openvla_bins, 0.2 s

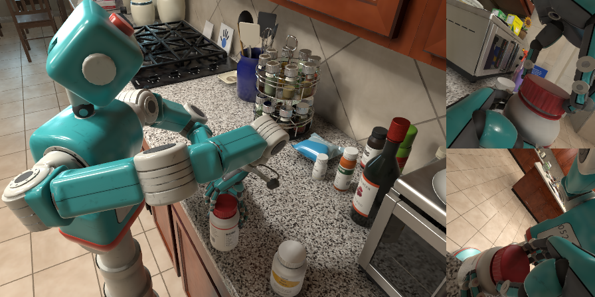R 7 109 659, 0 79 62, -96 17 -22, 43, tips 11 8 82, 13 61 84, 3 61 83, -8 57 80, -18 58 72. L 6 147 688, -27 73 -63, -96 -15 24, 55, tips 9 5 82, 13 -59 83, 3 -60 83, -8 -61 80, -19 -58 72. Camera 674, 0 -79 -61

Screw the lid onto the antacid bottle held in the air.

128 130 127 128 167 158 115 128 128 128 128 128 128 128 128 128 128 128 128 128 128 128 128 128 128 128 128 128 162 129 128 128 128 128 128 128 128 128 128 128 128 128 129 129
